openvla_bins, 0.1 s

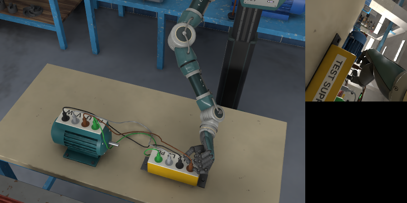R 128 231 1225, -81 54 -21, 56 61 -56, 12, tips 17 28 107, 17 66 108, 7 43 74, -10 40 65, -21 39 60. Base. Camera 1163, 0 -67 -75

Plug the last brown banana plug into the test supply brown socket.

132 125 129 128 128 128 31 128 128 128 128 128 128 128 128 128 128 128 128 128 128 128 128 128 128
